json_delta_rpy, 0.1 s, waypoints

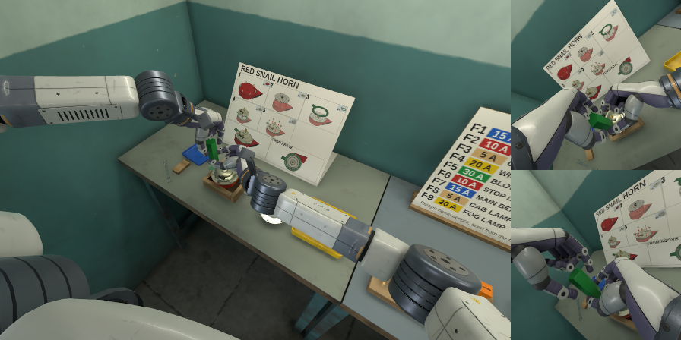R 517 332 164, -6 95 -31, 100 6 0, 12, tips 15 28 124, 16 64 125, 7 45 63, -10 42 56, -22 41 51. L 515 335 207, 0 1 -100, -98 18 1, 24, tips 15 -20 124, 15 -74 125, 6 -43 74, -10 -40 66, -22 -39 60. Base. Head 24 48. Camera 122 32 645, 61 27 -74, 41 -91 0

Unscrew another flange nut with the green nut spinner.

{"right": {"position": {"x": 0.9, "y": 0.3, "z": 0.2}, "grip": 0.00, "thumb": {"thumb_x": 0.8, "thumb_y": 10.8, "thumb_z": -2.5}, "index": {"index_x": 1.2, "index_y": -10.3, "index_z": -3.2}, "middle": {"middle_x": 0.0, "middle_y": 0.0, "middle_z": -0.1}, "ring": {"ring_x": -0.2, "ring_y": 0.3, "ring_z": -0.3}, "little": {"little_x": 0.4, "little_y": 0.0, "little_z": 0.0}}, "left": {"position": {"x": 0.9, "y": 1.0, "z": -0.1}, "rotation": {"roll": 0.0, "pitch": 0.0, "yaw": -19.0}, "grip": 0.26, "thumb": {"thumb_x": -0.1, "thumb_y": -0.2, "thumb_z": 0.0}, "index": {"index_x": 0.3, "index_y": -0.6, "index_z": 0.4}, "middle": {"middle_x": 0.0, "middle_y": -0.7, "middle_z": -0.6}, "ring": {"ring_x": 0.0, "ring_y": 0.0, "ring_z": 0.2}, "little": {"little_x": 0.7, "little_y": -0.1, "little_z": -0.5}}, "head": {"pan": -0.1, "tilt": 0.0}}
